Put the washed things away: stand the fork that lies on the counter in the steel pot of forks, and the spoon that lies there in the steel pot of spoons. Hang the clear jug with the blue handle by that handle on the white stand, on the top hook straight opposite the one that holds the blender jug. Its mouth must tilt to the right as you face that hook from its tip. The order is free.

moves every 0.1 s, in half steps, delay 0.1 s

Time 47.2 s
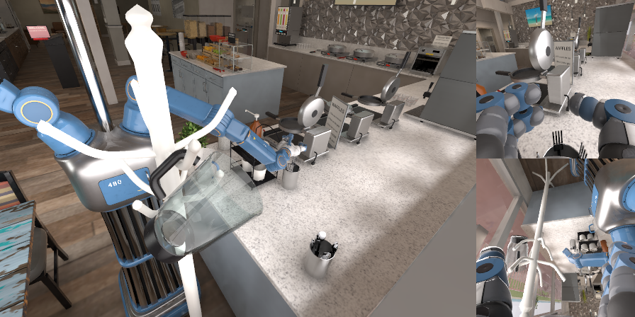C534 R356524339547587517467500595115t500428616i515570617m485570617e288515382 L573637488556500583583500444028t500526608i515475610m485475609e482589440

hold
Lt500503503i500497502m500497502
Lt500515510i500486508m500485509
Lt500530512i500469511m500468511
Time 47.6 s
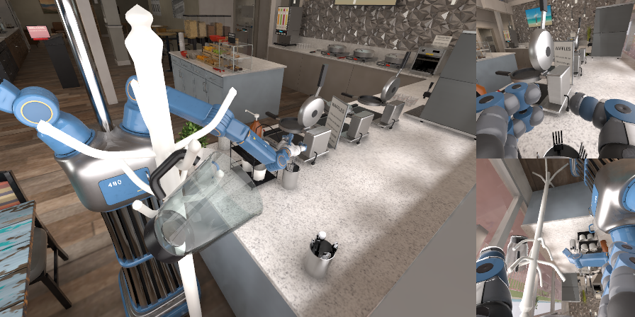C534 R356524339547587517467500595115t500428616i515570617m485570617e288515382 L572637488556500583583499444034t500529611i515472612m485473612e482589440

Lt500540506i500459506m500459506
Lt500534500i500467501m500468501
Lt500522496
Lt500511496i500489497m500489497
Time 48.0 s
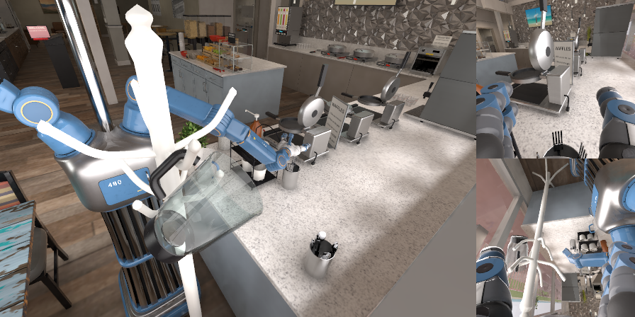C534 R356524339547587517467500595115t500428616i515570617m485570617e288515382 L572637488556500583583499444105t500565618i515437620m485437620e482588440

hold
Lt500502499i500498499m500498499
L491496492496500499500t500499501
L478490480487500500500t500495502i500503501m500503501
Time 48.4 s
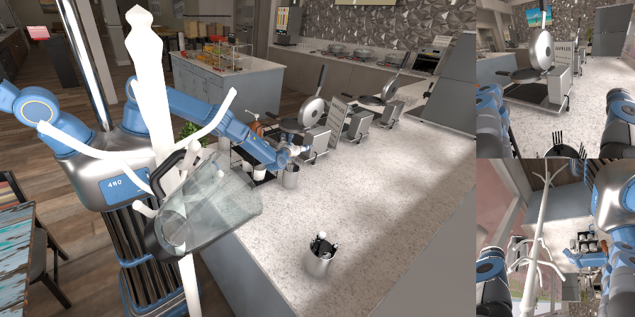C534 R356524339547587517467500595115t500428616i515570617m485570617e288515382 L572637487556501583583499444115t500571616i515431618m485431618e482587439

L459482461473498501500t500497500i500502500m500503500
L441478444460494501500t500496500i500504500m500504500
L426476436454490501500t500497499m500504499
L419476441451486499500t500497499i500504499m500503499
